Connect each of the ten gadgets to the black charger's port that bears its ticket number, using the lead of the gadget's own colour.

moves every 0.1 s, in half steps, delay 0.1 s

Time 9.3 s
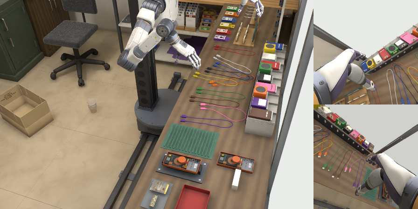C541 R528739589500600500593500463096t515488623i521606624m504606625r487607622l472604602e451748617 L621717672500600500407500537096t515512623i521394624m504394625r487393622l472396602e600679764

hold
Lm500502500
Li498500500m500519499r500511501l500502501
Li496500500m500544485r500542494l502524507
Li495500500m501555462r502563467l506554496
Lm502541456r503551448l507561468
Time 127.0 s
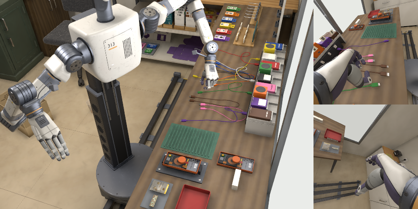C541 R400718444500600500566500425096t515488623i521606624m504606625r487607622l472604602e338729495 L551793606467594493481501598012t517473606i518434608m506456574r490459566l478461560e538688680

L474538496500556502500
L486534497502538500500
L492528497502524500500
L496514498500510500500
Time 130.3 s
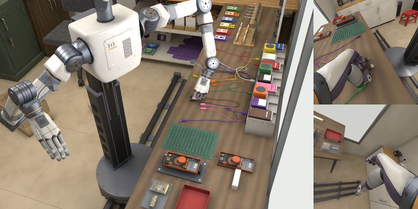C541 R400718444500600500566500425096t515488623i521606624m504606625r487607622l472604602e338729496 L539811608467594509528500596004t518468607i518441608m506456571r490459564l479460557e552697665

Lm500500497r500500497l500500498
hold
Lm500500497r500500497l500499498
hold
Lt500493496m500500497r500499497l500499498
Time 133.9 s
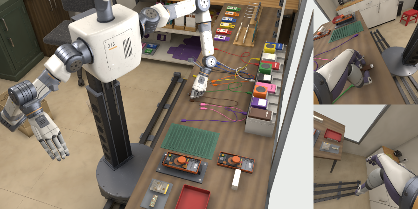C541 R400718444500600500566500425096t515488623i521606624m504606625r487607622l472604602e338729495 L537811613467594509524500597013t517473607i517433608m507457574r490460564l479461559e550696668

L502506502
L502506500
L500506500i500501500
hold
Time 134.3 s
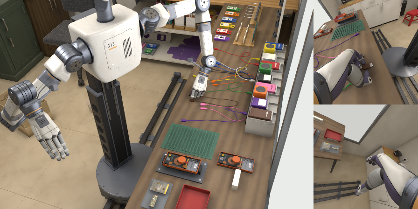C541 R400718444500600500567500425096t515488623i521606624m504606625r487607622l472604602e338729495 L537812614466594508522500598013t517473606i517433608m507457574r490460566l479461560e550696668

hold
Lt500495500i500505500
L502504500
Li501505500
Li501505500
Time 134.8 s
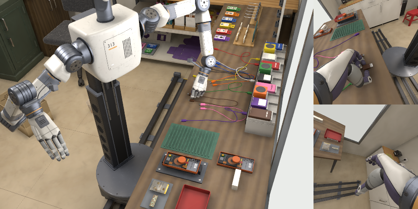C541 R400718444500600500567500425096t515488623i521606624m504606625r487607622l472604602e338729496 L537812613466594508522500598008t518470606i518437608m507457574r490460566l479461560e550696668

hold
Lt500502500i499500500
Lt500499499i500502499m500500499r500499499l500500499
Lt500496498i501504498m500500497r500500497l500500497
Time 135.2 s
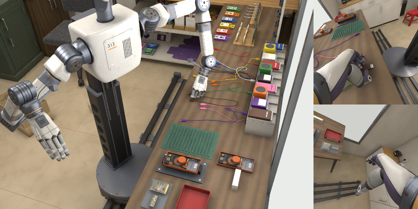C541 R400718444500600500566500425096t515488623i521606624m504606625r487607622l472604602e338729496 L537812613466594507522500598006t518469606i518440607m507457574r490460566l479461560e550696667

Lt500494497i501506497l501500497
Lt500495498m500500497r500500497
Lt500494498i501508497m500500497r500500497l501499498
L500504500m500500497l501500498
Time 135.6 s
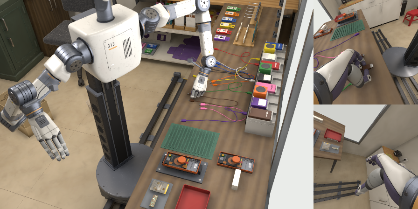C541 R400718444500600500566500425096t515488623i521606624m504606625r487607622l472604602e338729495 L537812613466594507522500598004t518467605i518440607m507456571r490460562l479461557e550696667

Lm500500497r500500497l500500498
Lm500500497r500500497l500500498
hold
L500504502m500500497r499499498l500499498
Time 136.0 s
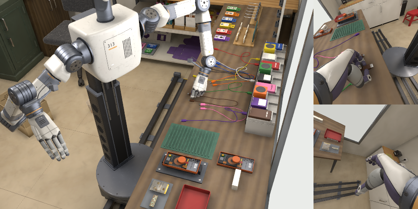C541 R400718444500600500567500425096t515488623i521606624m504606625r487607622l472604602e338729496 L537812613466594507522500598004t518467606i518440607m507456567r491460559l479460554e550696667

hold
hold
Lt500494497m500499498r500499499l500499498
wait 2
L500498500r500498499
L500492500
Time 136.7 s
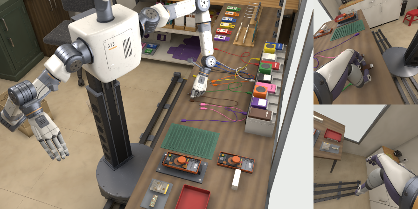C541 R400718444500600500566500425096t515488623i521606624m504606625r487607622l472604602e338729496 L537812613466594507522500598004t518467606i518440607m507455563r490459557l478458551e550696667

L500484500t499495498i501507497
L500476500500498500500t499498499i501505498
L500470500500492500500i501504498r500500501l500500501
L504468500500484500500m500500501
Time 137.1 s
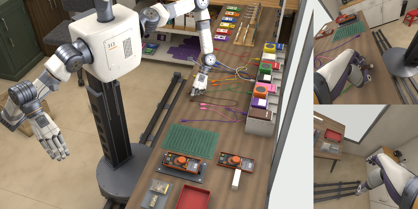C541 R400718444500600500566500425096t515488623i521606624m504606625r487607622l472604602e338729495 L537808613466594507521500598004t518467606i518440608m507455563r490457556l478458551e548694670

L510462499500470500500
L518458496500454500500m500500502r500501501l501501501
L530458493500438498500
L539462490500426498500
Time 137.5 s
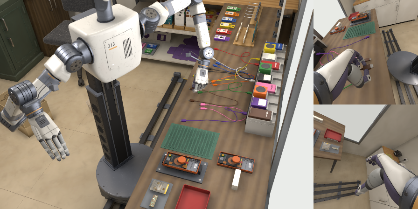C541 R400718444500600500566500425096t515488623i521606624m504606625r487607622l472604602e338729495 L540800613466594499495500600004t518467606i518440608m507455565r490458557l478459552e542689677

L545470490500418498500
L547478490498418500500
L549486487498418500500i501505497m500500499
Re500500500 L549492485500420498500t500497498i501506497r499499499l500499499e437546540
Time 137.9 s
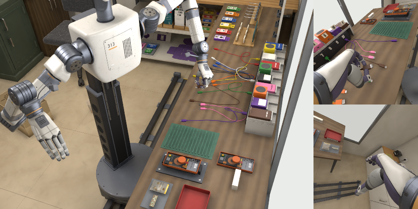C541 R400718444500600500566500425096t515488623i521606624m504606625r487607622l472604602e338729496 L549795610473594480441500581004t518467606i518440608m507455565r490458558l479459552e532685685

L543496486500428498500t500496498m500500498
L539498488500436498500t500495497i501507496e467548515
L537500489502442500500t500496498i501506497r500499499e513522491
L543502488502438498500t500499499i500504498e561494466
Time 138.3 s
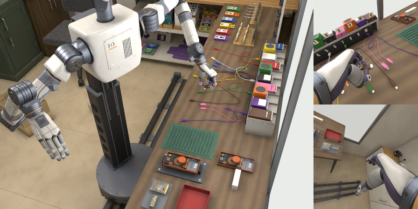C541 R400718444500600500567500425096t515488623i521606624m504606625r487607622l472604602e338729495 L558794607486594469409500543004t518467606i518440608m507455563r490457557l478458551e521695691

L547504484500434498500t500498499i501505498m500500501e591486443
L552506481500430498500t500497498i501505497e607488422
L556508481502424498500t500496498i501506497m500499500e617494399
L558510479502420498500i501507496e610502383
